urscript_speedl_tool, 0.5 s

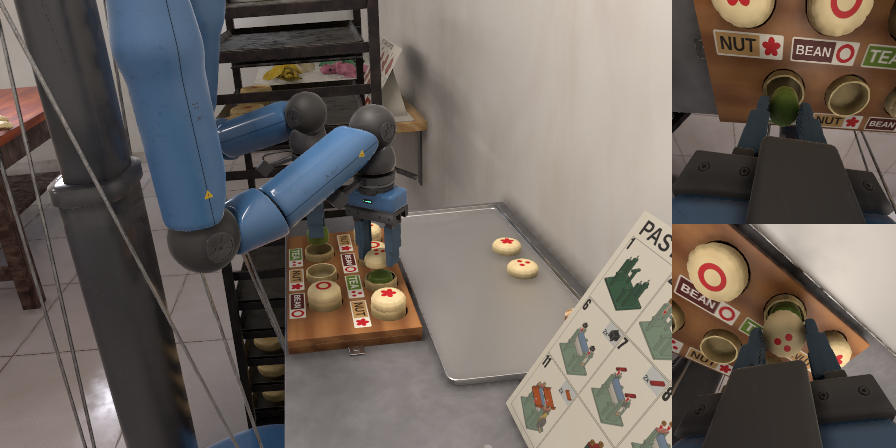R 42 459 900, 0 100 0, 80 0 -60, 46. L -69 456 1025, 0 100 0, -2 0 -100, 33. Base. Camera 544, -3 40 91, 100 7 0

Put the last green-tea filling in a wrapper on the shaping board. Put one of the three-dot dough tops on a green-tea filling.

speedl(in_tool([0.000, 0.003, 0.046, 0.01, -0.01, 0.05]), a=5) # right
rq_move(134) # right
speedl(in_tool([-0.002, -0.002, 0.051, 0.00, 0.00, 0.00]), a=5) # left
rq_move(169) # left
set_base([0.000, 0.000, 0.000])
